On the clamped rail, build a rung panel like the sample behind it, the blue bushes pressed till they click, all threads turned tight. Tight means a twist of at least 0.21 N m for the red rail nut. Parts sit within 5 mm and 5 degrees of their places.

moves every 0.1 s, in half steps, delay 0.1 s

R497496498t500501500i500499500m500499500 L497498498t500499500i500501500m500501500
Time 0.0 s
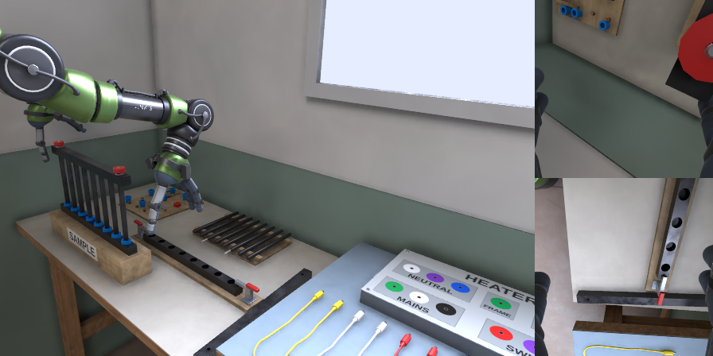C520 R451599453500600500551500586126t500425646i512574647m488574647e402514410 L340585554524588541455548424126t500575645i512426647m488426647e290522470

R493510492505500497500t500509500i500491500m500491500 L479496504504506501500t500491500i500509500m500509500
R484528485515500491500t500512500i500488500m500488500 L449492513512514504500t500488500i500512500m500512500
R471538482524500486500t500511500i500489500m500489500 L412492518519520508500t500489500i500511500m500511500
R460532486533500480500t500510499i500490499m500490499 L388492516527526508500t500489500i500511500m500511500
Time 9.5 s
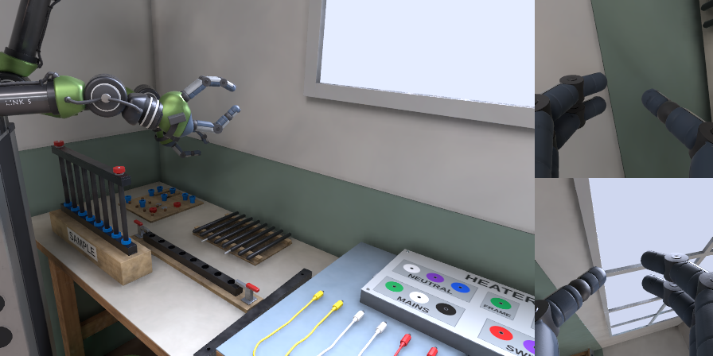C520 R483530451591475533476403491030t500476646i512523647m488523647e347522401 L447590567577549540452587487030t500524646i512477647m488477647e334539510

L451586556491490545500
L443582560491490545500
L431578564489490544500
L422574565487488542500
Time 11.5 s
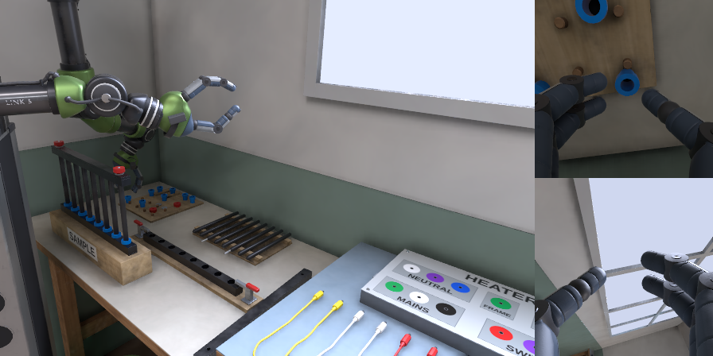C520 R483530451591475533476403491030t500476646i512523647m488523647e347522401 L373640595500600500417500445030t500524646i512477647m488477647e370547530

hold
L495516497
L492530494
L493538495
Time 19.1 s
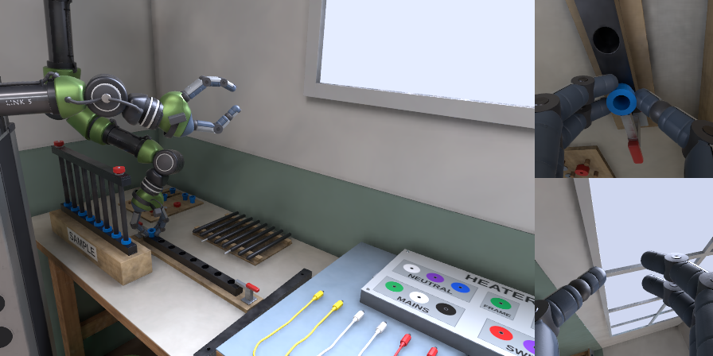C520 R483531451591475533476403491030t500476646i512523647m488523647e347522401 L417642515498598517414507450014t500516645i512487645m488484646e359546528

L495506507482500490500t500474487i500519491m500523489
L497504505486500492500t500477489i500517492m500522490
L498502503492500494500t500483493i500512495m500517493
hold
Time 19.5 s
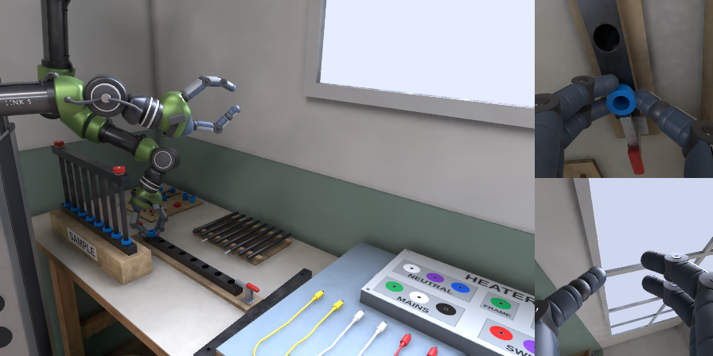C520 R483530451591475533476403491030t500476646i512523647m488523647e347522401 L417643516504600508414507449014t500516644i512487645m488484646e355546528

hold
L500500500
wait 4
L499500502
hold
hold
hold
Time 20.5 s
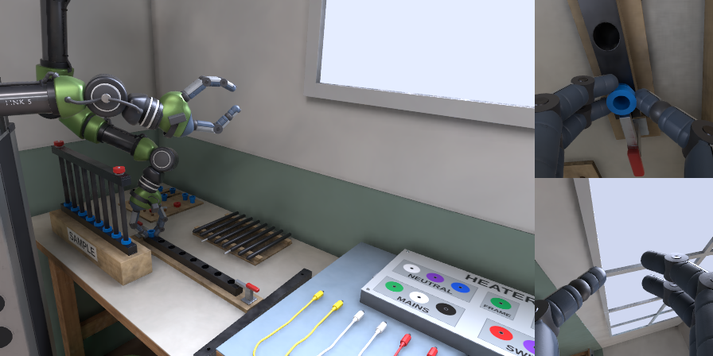C520 R483530451591475533476403491030t500476646i512523647m488523647e347522401 L417643516505600507414508449014t500516645i512487645m488484646e353546528

Lt500491497i500506498m500509497
Lt500499500i500501500m500501500
Lt500501500i500499500m500499500
Lt500502500i500497500m500497500
Lt500503500i500496500m500496500
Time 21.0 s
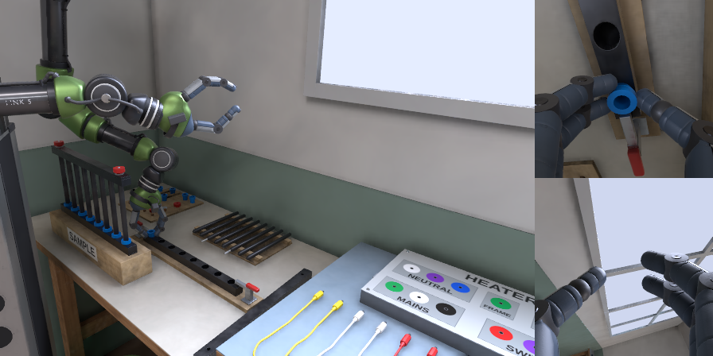C520 R483530451591475533476403491030t500476646i512523647m488523647e347522401 L417643516505600507414508449017t500518645i512486646m488482647e353546528

Lt500503500i500496500m500496500
hold
Li500497500
Li500499500
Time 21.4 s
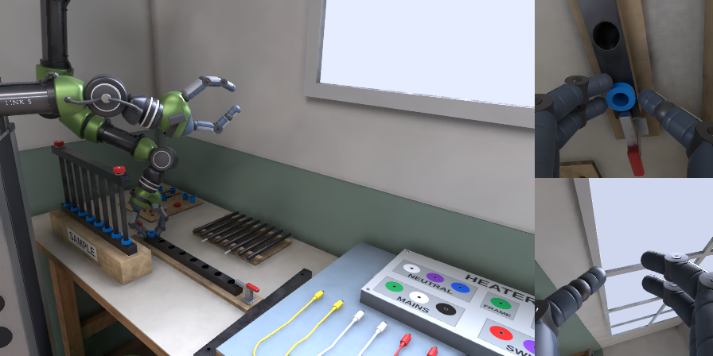C520 R483531451591475533476403491030t500476646i512523647m488523647e347522401 L416643516505600507414508449024t500521645i512482646m488478647e353546528

hold
L502492501
L502482501
L499476502499508502500t500501500i500498501
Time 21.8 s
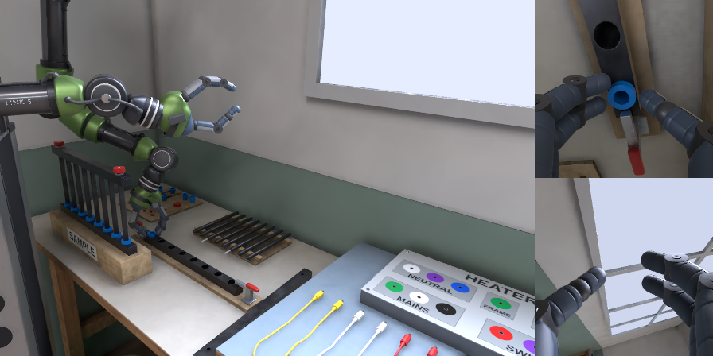C520 R483530451591475533476403491030t500476646i512523647m488523647e347522401 L417642516505600507414508449026t500522645i512480646m488478647e353546528

L493478503498524503500
L490486503498536503500t500502500i500497501
L489494505498544503500m500499500
L490498503499544504500
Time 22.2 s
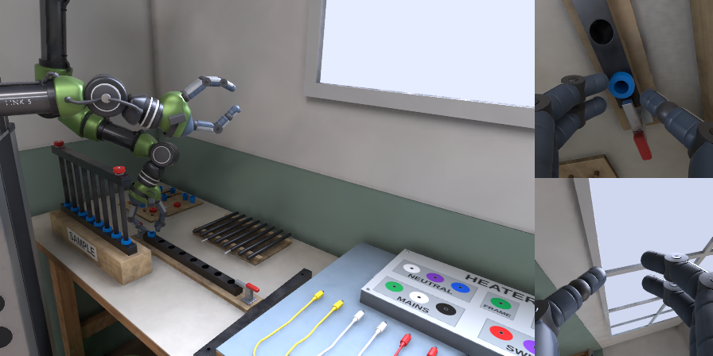C520 R483530451591475533476403491030t500476646i512523647m488523647e347522401 L416639517504600505407506462028t500523645i512478647m488478647e352545528

L492500504498544506500
L492500504497544505500
L492500504497544505500
L490500503498544503500
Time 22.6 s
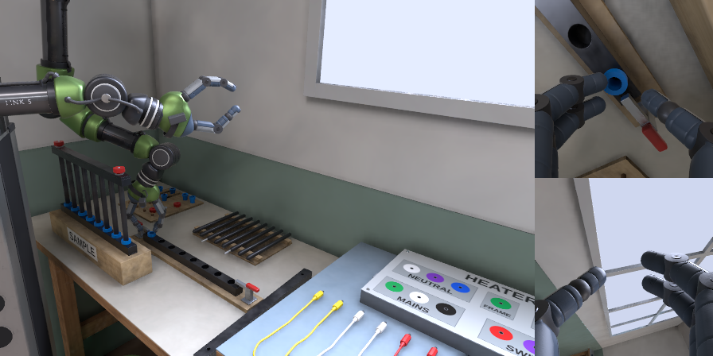C520 R483531451591475533476403491030t500476646i512523647m488523647e347522401 L414639517503600502401503490030t500524645i512478647m488477647e353546528

L490500503498544503500
L489500505498544503500
L491500506498544503500
L492502504499536504500
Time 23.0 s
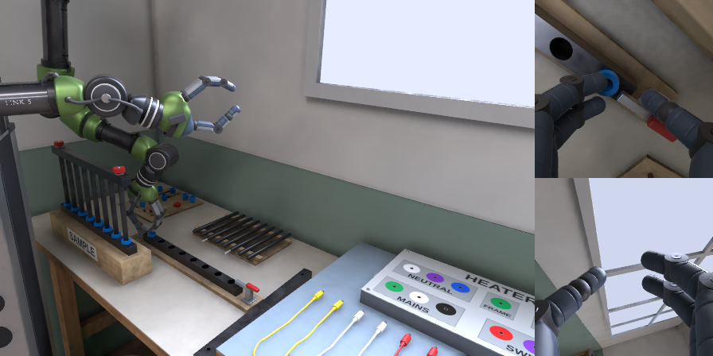C520 R483530451591475533476403491030t500476646i512523647m488523647e347522401 L412639518501600500402501517030t500524645i512478647m488477647e353546529

L496510502500522503500
L497516500
L500520500
L500520500
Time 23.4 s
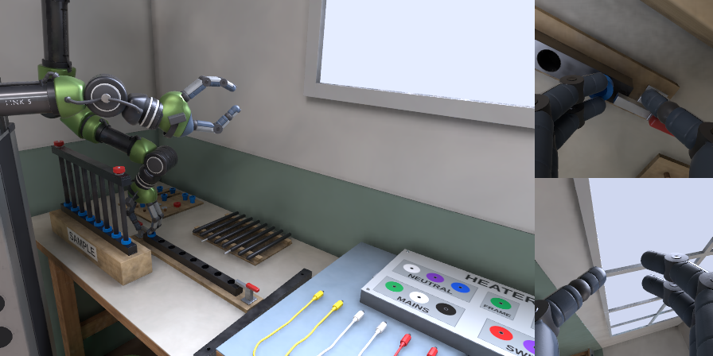C520 R483530451591475533476403491030t500476646i512523647m488523647e347522401 L412641519500600500405500530029t500524645i512478646m488478646e354546530

L497522500i500498501
L494524501
L494524501i500495502m500496502
L492524501i500494503m500495503
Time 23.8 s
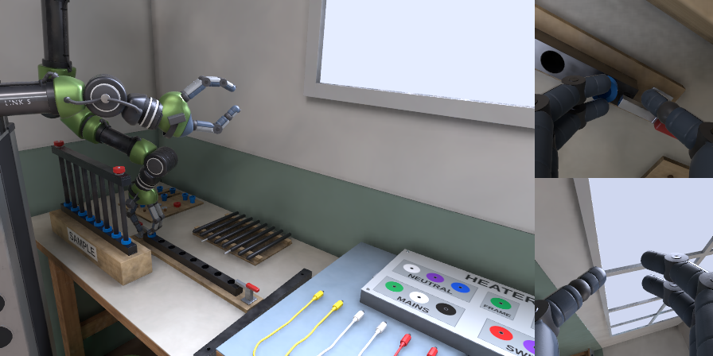C520 R483531450591475533476403491030t500476646i512523647m488523647e347522401 L413642518501600500405501530026t500524645i512481644m488480644e354546529

Li500493504m500494504
Li500491505m500493505
Li500491506m500492505
Li500490506m500491505
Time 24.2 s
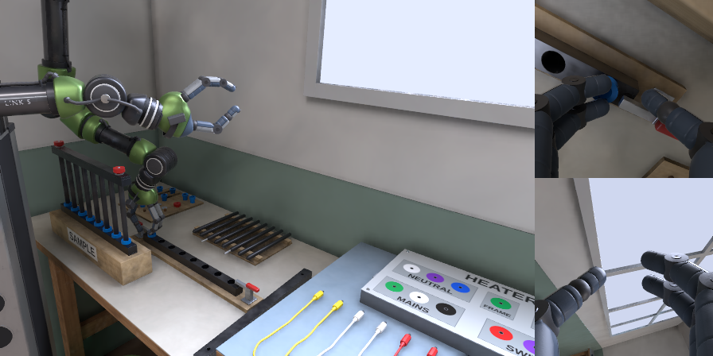C520 R483531450591475533476403491030t500476646i512523647m488523647e347522401 L413642518502600500405502530026t500524645i512481644m488481644e354546529

Li500489506m500491505
L493508507499498504500i500488506m500490505
L492478514i500487506m500490505
L488458541498494503500m500490504
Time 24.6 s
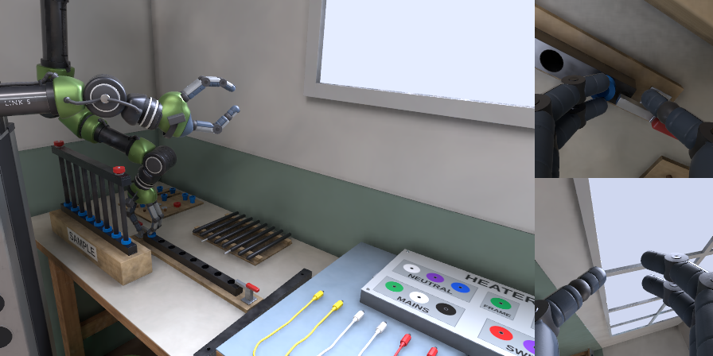C520 R483531450591475533476403491030t500476646i512523647m488523647e347522401 L412641519502600499405502530029t500524645i512478647m488477647e353546530

L483446576496488499500i500495501m500496501
L466448601492482497500i500505497m500504498
L447454610493480495500i500508496m500506497
L437460610495482494500m500506497
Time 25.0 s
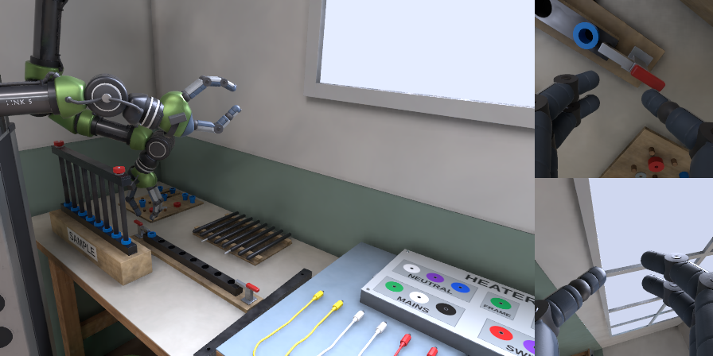C520 R483530451591475533476403491030t500476646i512523647m488523647e347522401 L408632532503600495403504522035t500524645i512472649m488473649e345544526

L432466611497486493500
L446480616499494494500
L466500621503504495500
L493518625506514495500
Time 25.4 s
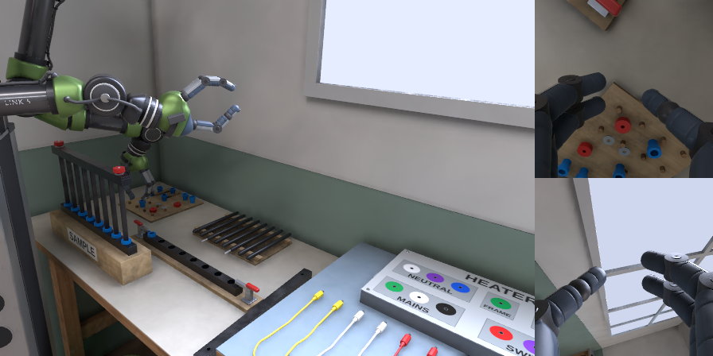C520 R483530450591474533476403491030t500476646i512523647m488523647e347522401 L398627552507599492402509515030t500524645i512477647m488477646e342542511

L514532627508522496500
L525536628510526497500
L527534629508530499500
L521528630510532500500
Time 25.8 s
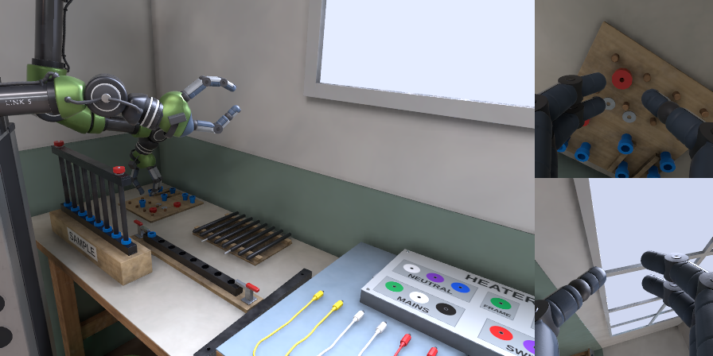C520 R483530451591475533476403491030t500476646i512523647m488523647e347522401 L400632575509599494405511529030t500524645i512477646m488477646e355545512

L513522631509532501500
L504518633509532504500
L496512631508532506500
L486508632509534509500
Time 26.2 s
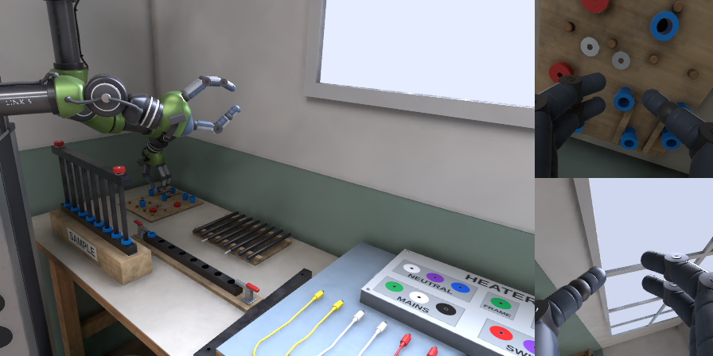C520 R483530451591475533476403491030t500476646i512523647m488523647e347522401 L401637598507600497412508547030t500524645i512477646m488477646e367547524

L478502632508534510500
L478510612505528511500
L482528578504520508500
L487534542
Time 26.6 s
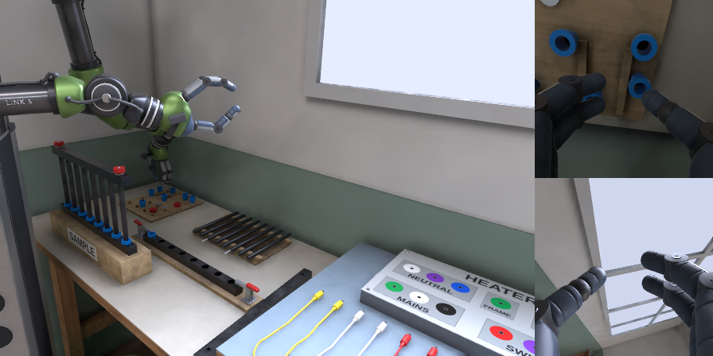C520 R483530451591475533476403491030t500476646i512523647m488523647e347522401 L398639620501600498423502563030t500524645i512477646m488477646e375546538

L493522517503506502500
hold
hold
hold
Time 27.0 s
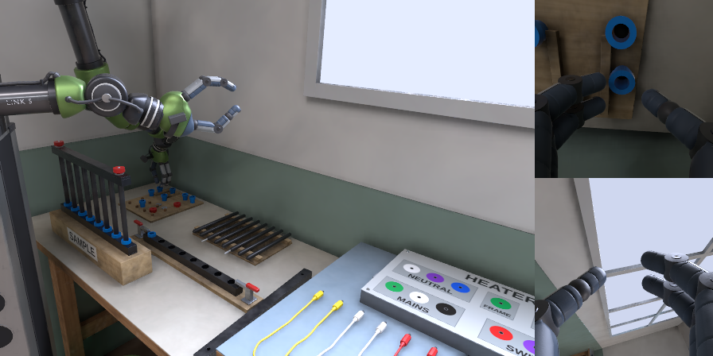C520 R483530451591475533476403491030t500476646i512523647m488523647e347522401 L397642624499600500425500566030t500524645i512477646m488477646e377545544

hold
hold
L496512495
L494522491501498498500
L492528490
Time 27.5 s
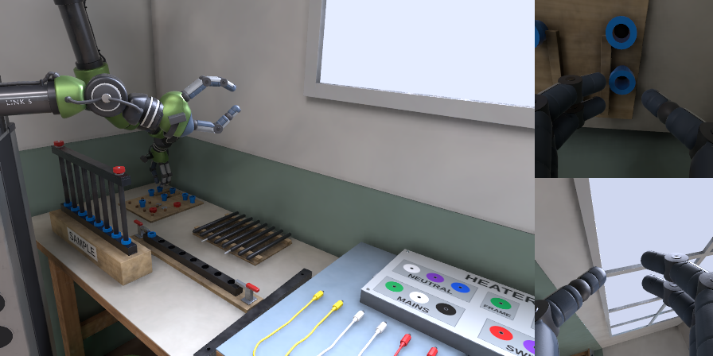C520 R483530451591475533476403491030t500476646i512523647m488523647e347522401 L396643624500600500425500566030t500524645i512477646m488477646e377545544

L496524492
hold
L500506497
hold
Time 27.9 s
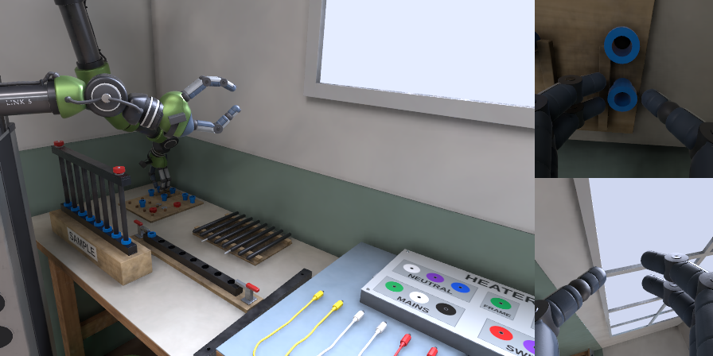C520 R483530451591475533476403491030t500476646i512523647m488523647e347522401 L396647622500600500425500566030t500524645i512477646m488477646e378544545

hold
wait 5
Lt500492500i500508500m500508500
Lt500497500i500502500m500502500
Lt500488496i500509497m500509497
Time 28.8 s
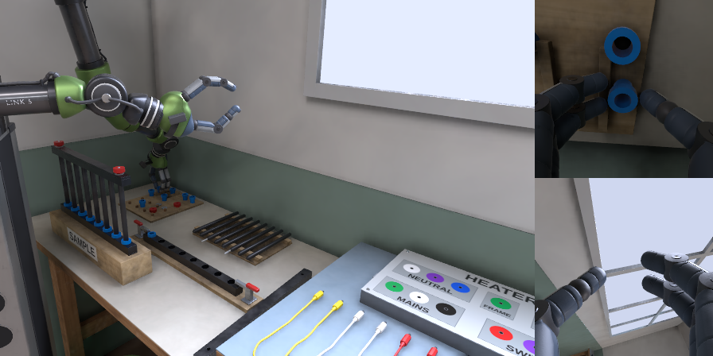C520 R483530451591475533476403491030t500476646i512523647m488523647e347522401 L396648622500600500425500566024t500521645i512480647m488480647e378544546

Lt500495500i500505500m500505500
Lt500502501i500504501m500499501
Lt500496499i500503500m500504499
Lt500483492i500511495m500513495
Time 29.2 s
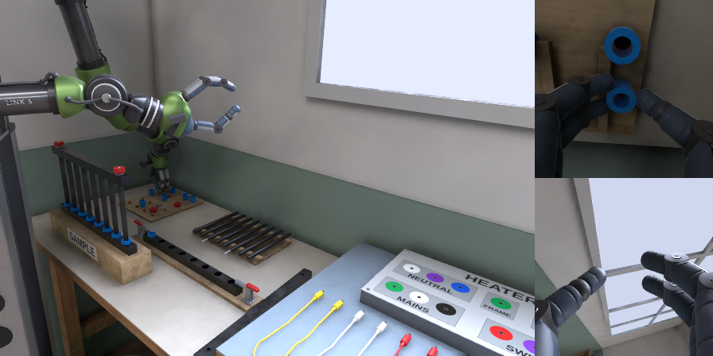C520 R483530451591475533476403491030t500476646i512523647m488523647e347522401 L396648622500600500425500566019t500519646i512483647m488482647e378544546

Lt500476487i500515492m500518492
L500480497t500483492i500512495m500514495
L501448498t500483493i500514495m500517494
L518432488499496494500i500516494m500518493
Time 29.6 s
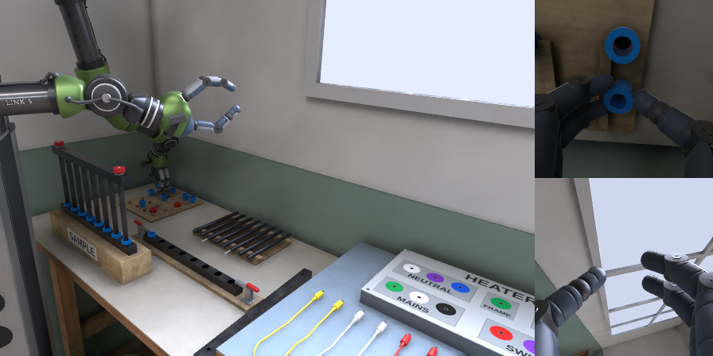C520 R483531451591475533476403491030t500476646i512523647m488523647e347522401 L396646622500600500425500566014t500514643i512484646m488482646e378545545

L550438471500488486500t500483493
L581460452500482476500t500480491i500518493m500520492
L597484439499476470500t500477489i500520492m500522491
L603500430497474469500t500476488i500520491m500522490
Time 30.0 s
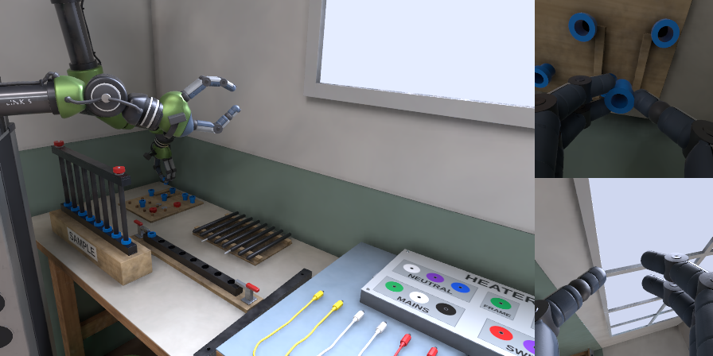C520 R483530451591475533476403491030t500476646i512523647m488523647e347522401 L406636617510600501420507560014t500515643i512484646m488483646e375546537

L601506422496472471500
L597506417494470471500
L592504411491468471500
L587502404488468475500
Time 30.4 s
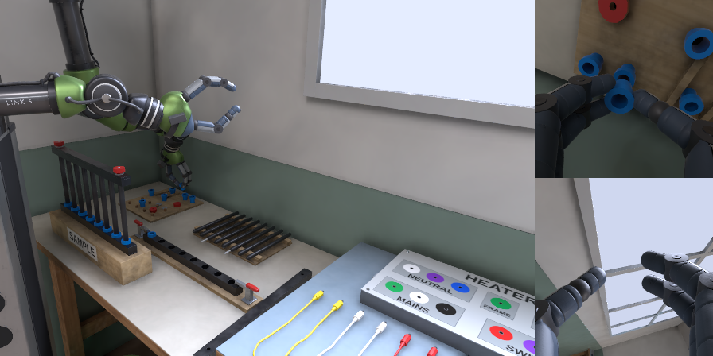C520 R483531451591475533476403491030t500476646i512523647m488523647e347522401 L424637603527596502413523544014t500515643i512485646m488483646e374547533

L580500397486466478500
L572500391483466479500
L562500387481464482500
L551500382479464485500
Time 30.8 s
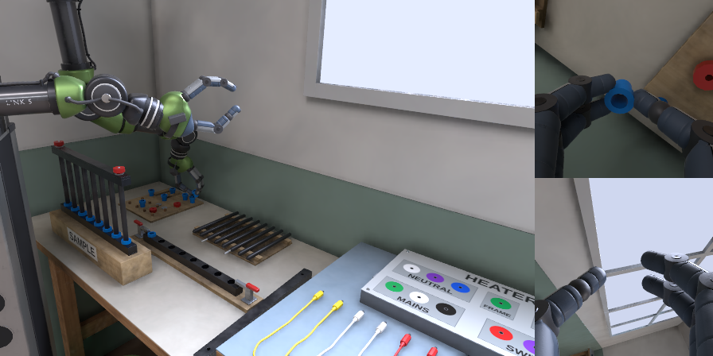C520 R483531451591475533476403491030t500476646i512523647m488523647e347522401 L439637584540592502410538523014t500515643i512485646m488483646e371547529

L542498378478464489500
L531498373477464494500
L519498372477464498500
L506498370475464504500
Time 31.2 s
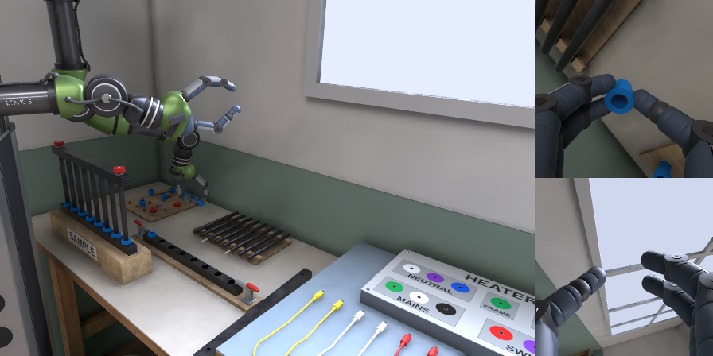C520 R483531451591475533476403491030t500476646i512523647m488523647e347522401 L446636562544590500410544497014t500515643i512485646m488483646e367547525

L493496371476466510500
L479496373476466513500
L468496375477468518500
L456494379479472522500
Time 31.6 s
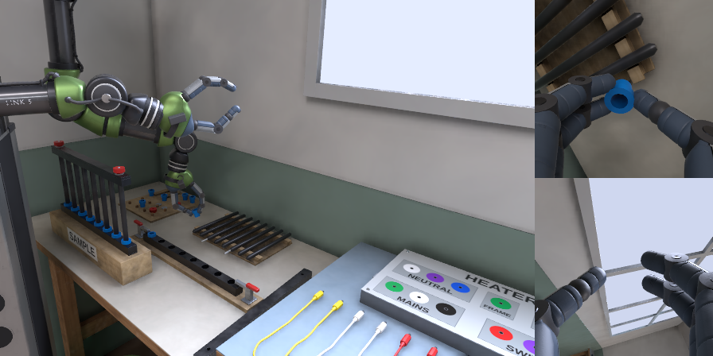C520 R483531451591475533476403491030t500476646i512523647m488523647e347522401 L445636539539592497411537472014t500515643i512485646m488483646e362547524

L445492383482474526500
L433490390482476529500
L426488397485478531500
L432500416489484529500
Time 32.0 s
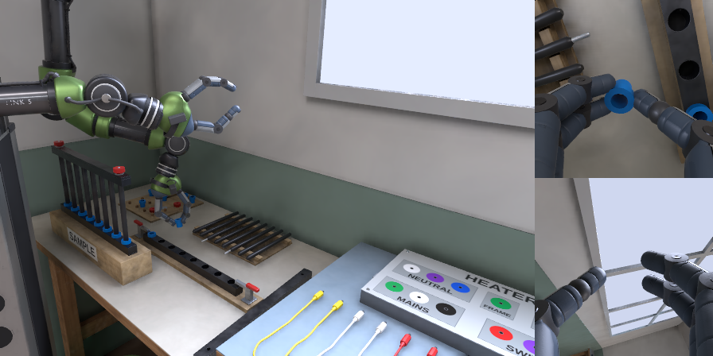C520 R483531451591475533476403491030t500476646i512523647m488523647e347522401 L434634518524597493413519454014t500515643i512485646m488483646e357546525

L450522443492490521500
L469532471495494514500
L488524489
hold
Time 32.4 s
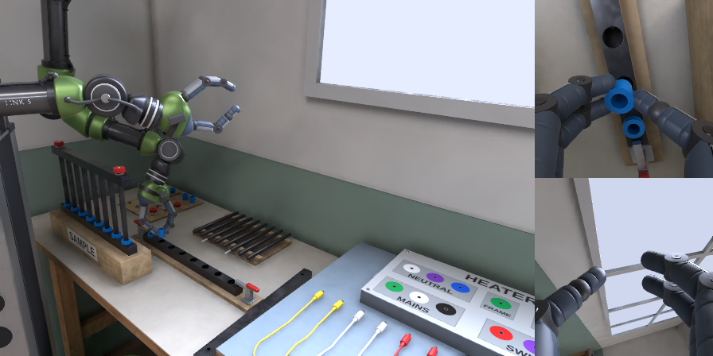C520 R483530451591475533476403491030t500476646i512523647m488523647e347522401 L426637508513599490415506448014t500515643i512485646m488483646e355546527

hold
Lt500477489i500520491m500523489
hold
hold
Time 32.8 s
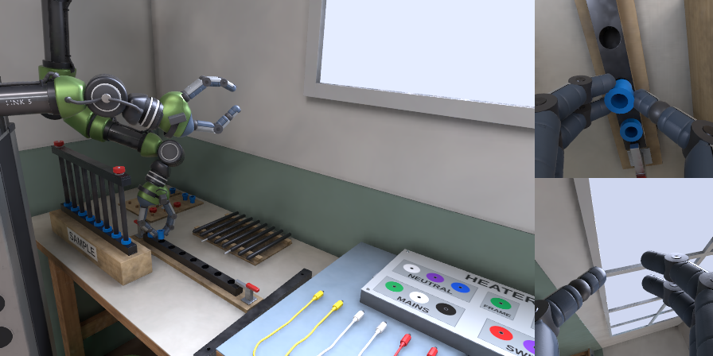C520 R483531451591475533476403491030t500476646i512523647m488523647e347522401 L426638508512599490415505448014t500515643i512485646m488484646e356546527

hold
L502500501
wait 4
L497504500501500498500
L497510500502498497500
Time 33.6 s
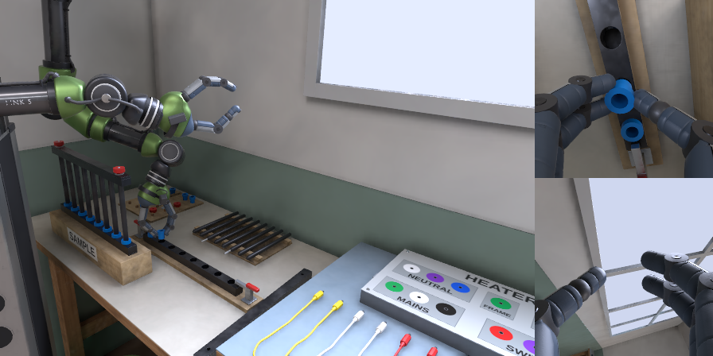C520 R483531451591475533476403491030t500476646i512523647m488523647e347522401 L426638508512599490415505448014t500515643i512485646m488484646e356546527

L497512500503498495500
L497512500
L499510502
L499508502
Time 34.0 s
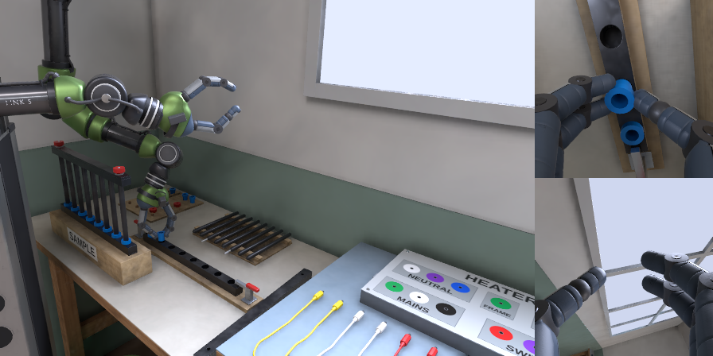C520 R483531451591475533476403491030t500476646i512523647m488523647e347522401 L426640509515599492415508448014t500515643i512485646m488484646e355546527

L499504502
L498502503
L498502503
L498502503
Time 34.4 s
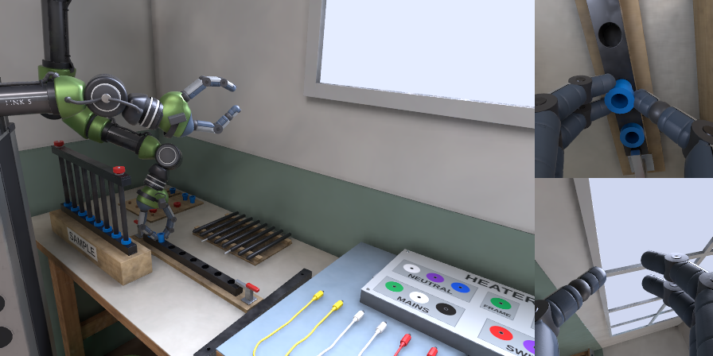C520 R483531451591475533476403491030t500476646i512523647m488523647e347522401 L425641509515599492415508448014t500515643i512485646m488484646e355546527

L498502503
L499502502503500502500
L500504500509500504500
L502506497514500508500
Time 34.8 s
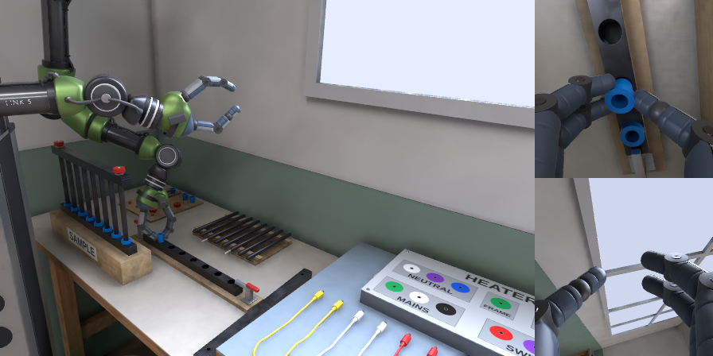C520 R483530450591475533476403491030t500476646i512523647m488523647e347522401 L425641509515599492415508448014t500515643i512485646m488484646e355546527

L503506495516500509500
L503506495515500510500
L502506494515500510500
hold
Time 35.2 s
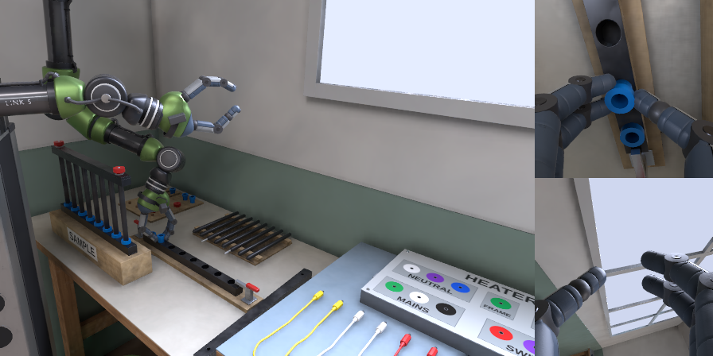C520 R483531450591475533476403491030t500476646i512523647m488523647e347522401 L426643509510600501415509448014t500515643i512485646m488484646e359546528

hold
hold
Lt500482493i500517493m500519492
Lt500493498i500507498m500507498
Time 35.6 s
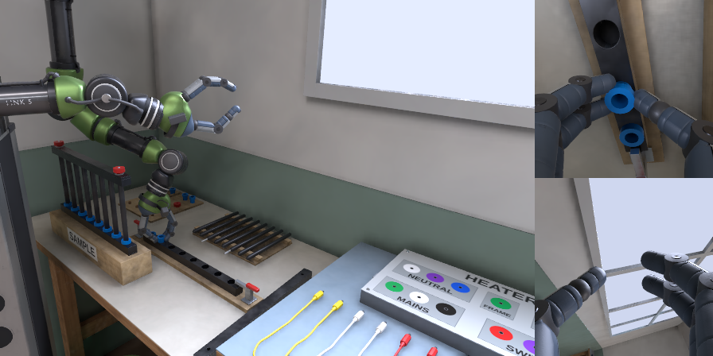C520 R483531451591475533476403491030t500476646i512523647m488523647e347522401 L426643508507600505415508449014t500515643i512485646m488484646e362547528

Lt500501500i500499500m500499500
Lt500501499i500498500m500498500
Lt500502499i500497500m500497500
Lt500502500i500497500m500497500
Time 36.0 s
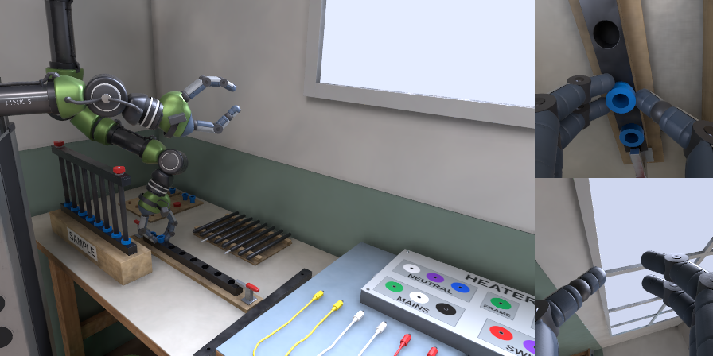C520 R483531451591475533476403491030t500476646i512523647m488523647e347522401 L426643508507600505415508449018t500518644i512483646m488482646e362547528

Lt500502500i500497500
hold
L500498500t500502501i500498500m500499500
L500490500t500503501i500498500m500499500
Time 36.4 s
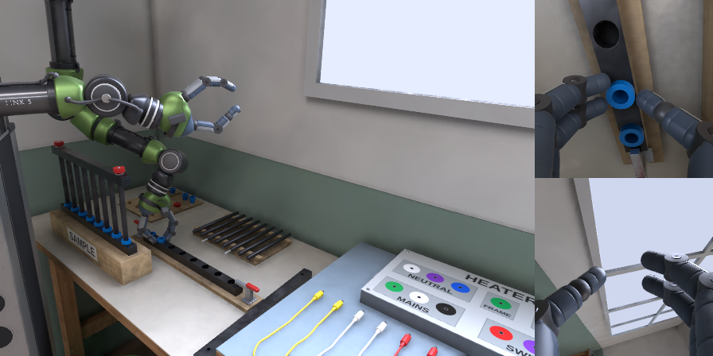C520 R483531451591475533476403491030t500476646i512523647m488523647e347522401 L426643508507600505415508449023t500520644i512480646m488479646e362547528

L500482500t500503501m500498500
L494478498499500502500t500503501i500498501
L487482494497500505500
L481488489494500508500
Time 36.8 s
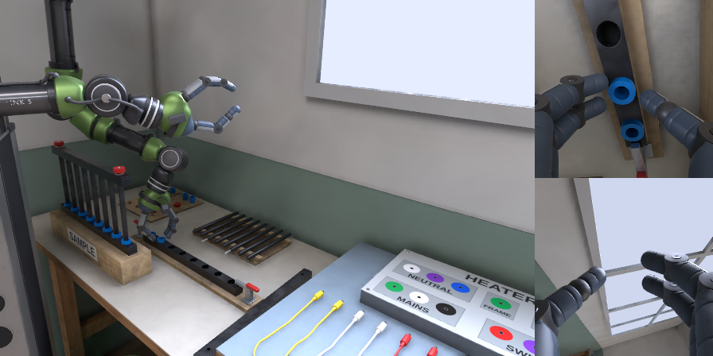C520 R483531451591475533476403491030t500476646i512523647m488523647e347522401 L426641508506600505414508449028t500523645i512478646m488477646e360546528

L479496488493502510500
L482504490494502508500
L489510495495500507500
L494514498
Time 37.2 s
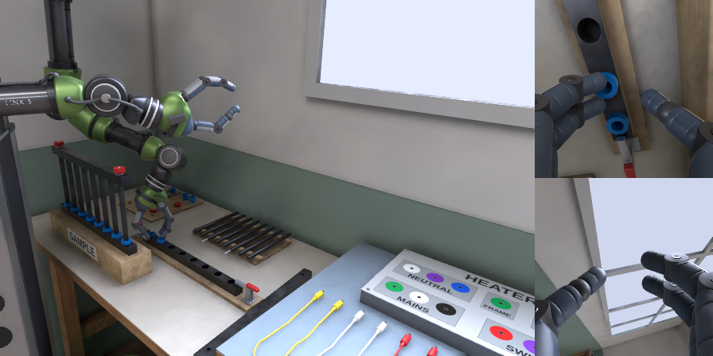C520 R483530451591475533476403491030t500476646i512523647m488523647e347522401 L422639506501600501414502449030t500524645i512477647m488477646e360546528

L498516499
L498518499
L497522500
L496524499
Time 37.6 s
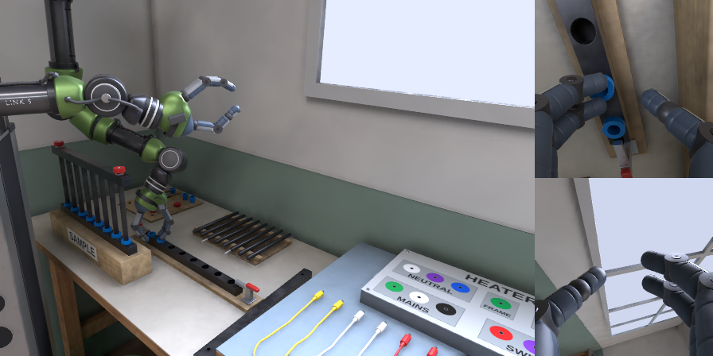C520 R483530451591475533476403491030t500476646i512523647m488523647e347522401 L422641506500600500414501449028t500524645i512478646m488478645e361546528

L496524499i500498502m500498502
Li500497502
Li500497503m500497503
Li500496503
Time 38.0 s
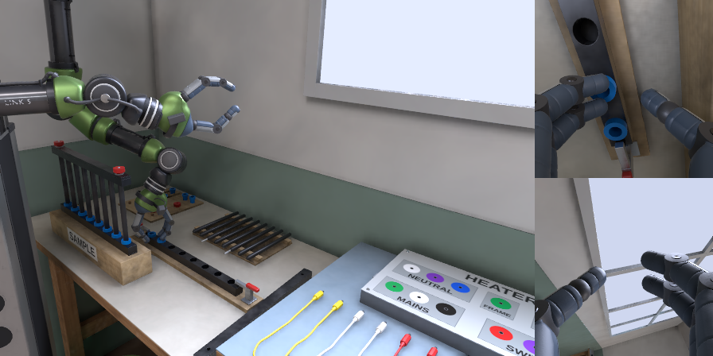C520 R483531451591475533476403491030t500476646i512523647m488523647e347522401 L422641506502600501414502448027t500524645i512479645m488479645e361546528

Li500495504m500496504
Lm500495504
L494518498498502503500
L498496503498504503500i500494504m500494504
L505472513499508502500i500494504m500494504
L522466542501518496500i500494503
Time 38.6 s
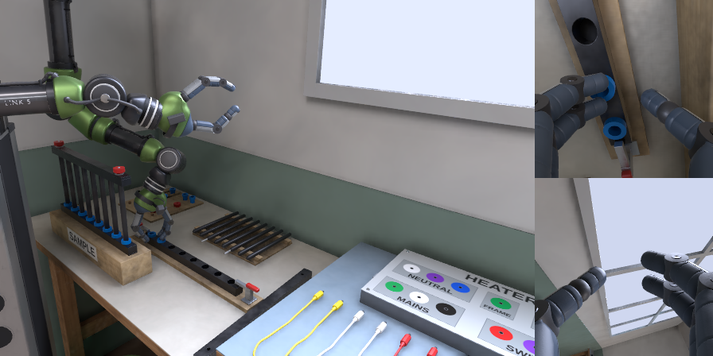C520 R483531451591475533476403491030t500476646i512523647m488523647e347522401 L422641506502600501414502449029t500524645i512478647m488478647e360546528

L537474570505528489500i500500499m500500499
L539490591509536487500i500503498m500503498
L536496599511540488500
L526498602510542492500i500502499m500502499
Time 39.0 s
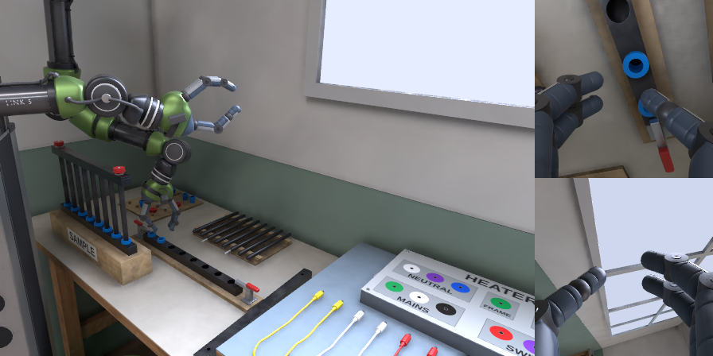C520 R483530450591475533476403491030t500476646i512523647m488523647e347522401 L427637516507600503408508463032t500524645i512475648m488475648e360547527

L518498606511542498500
L509496609510542502500
L503494610509542504500
L498494614508544506500
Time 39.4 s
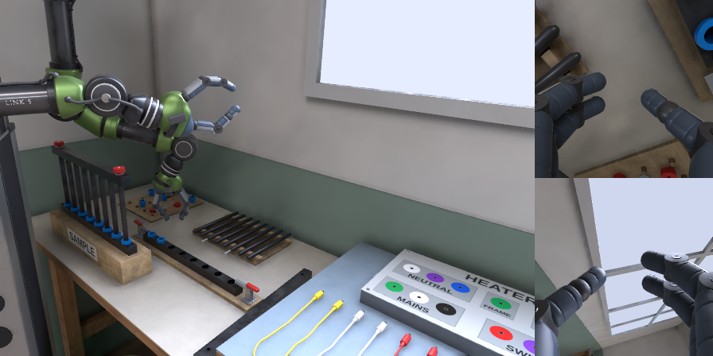C520 R483530451591475533476403491030t500476646i512523647m488523647e347522401 L431636535511599505401512488030t500524645i512476647m488477647e363547526

L496496617505544506500
L494498620503544507500
L491498621501544506500
L486500620499544504500
